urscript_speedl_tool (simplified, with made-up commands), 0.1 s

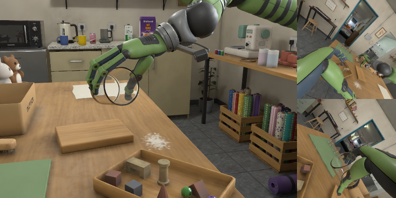R -75 154 617, -53 83 14, -72 -36 -60, 80, tips 14 -6 145, 23 89 145, 6 88 145. L 300 63 466, -53 34 77, 81 -7 59, 118, tips 15 27 141, 23 -110 144, 6 -110 144. Camera 1135, 0 27 96, 100 -1 0

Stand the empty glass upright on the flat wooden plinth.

right: speedl(in_tool([-0.095, -0.007, 0.024, 0.06, 0.43, 0.45]), a=5)
right: rq_move(117)
right: set_thumb([0.000, 0.000, 0.000])
right: set_index([0.000, 0.000, 0.000])
right: set_middle([0.000, 0.000, 0.000])
left: speedl(in_tool([0.000, 0.000, 0.000, 0.00, 0.00, 0.00]), a=5)
left: rq_move(0)
left: set_thumb([0.000, 0.000, 0.000])
left: set_index([0.000, 0.000, 0.000])
left: set_middle([0.000, 0.000, 0.000])
